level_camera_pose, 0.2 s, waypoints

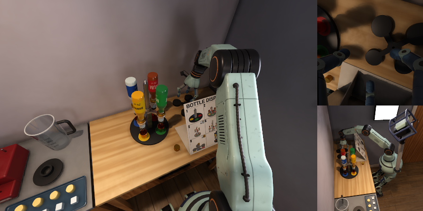R 178 572 619, -21 97 -7, 96 22 16, 83, tips 0 -50 147, 42 24 146, -43 25 147. Base. Camera 712, 0 73 68, 100 0 0
R544643405479597493596522516083t500500500i500500500m500500500 B500500500

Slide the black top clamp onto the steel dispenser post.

R548655409495600499592505540083
